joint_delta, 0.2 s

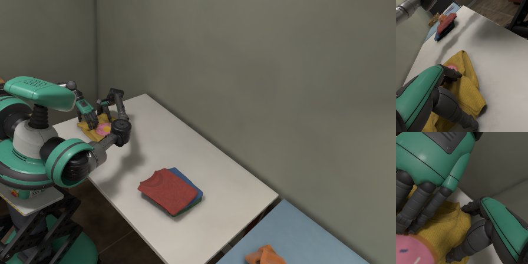R joints 102 -2 -87 51 102 -64 -34, 592 146 20, -2 -10 -99, 13 99 -10, 96, tips 15 -10 123, 21 99 126, 4 103 125, -13 104 122, -28 101 104. L joints 74 64 -60 106 118 -71 -64, 470 164 23, -1 -15 -99, 11 98 -15, 96, tips 15 10 124, 21 -103 125, 4 -104 125, -12 -104 121, -27 -101 104. Torso joints 140. Base. Camera -484 -974 1197, 72 33 -61, 54 -82 18

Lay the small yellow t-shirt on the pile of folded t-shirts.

R500496499493500497497499t500503501i500503499m500500500r500499500l500499500 L500500500499500499500499t500498501i500501501m500501500r500501500l500501500 B500500500
